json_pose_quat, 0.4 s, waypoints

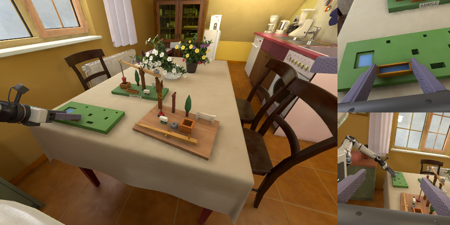R 374 -113 356, -1 100 -7, 100 1 -1, 128. L 404 654 43, 77 9 -64, 12 -99 0, 79. Base. Camera 150 34 418, 73 32 -60, 40 -92 0
{"right": {"position": [0.374, -0.113, 0.356], "rotation": [0.487, -0.515, -0.519, -0.477], "gripper": 0.128}, "left": {"position": [0.404, 0.654, 0.043], "rotation": [0.026, -0.903, -0.055, -0.426], "gripper": 0.079}, "base": [0.000, 0.000, 0.000]}

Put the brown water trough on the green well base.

{"right": {"position": [0.375, -0.113, 0.355]}, "left": {"position": [0.404, 0.654, 0.042], "gripper": 0.095}}
